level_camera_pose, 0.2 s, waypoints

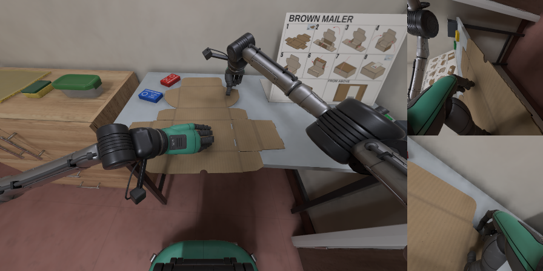R 108 347 541, -2 100 -8, 16 8 98, 30, tips 16 16 107, 16 77 107, 6 44 74, -10 40 66, -22 39 60. L -40 344 255, 3 73 68, -100 3 1, 96, tips 15 10 123, 21 -106 124, 4 -107 125, -12 -108 121, -28 -105 102. Base. Head 0 34. Camera 358, 0 77 63, 100 0 0
R527587385498600492516508598030t500500500i500500500m500500500r500500500l500500500 L490586314503573568400503501096t500500500i500500500m500500500r500500500l500500500 B500500500 E500500

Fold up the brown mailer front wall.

R527588386497599484515516598029m500500501 L490589314500574567400499500096t502498501i511497498m500502500l500499499 B500501500 E501497
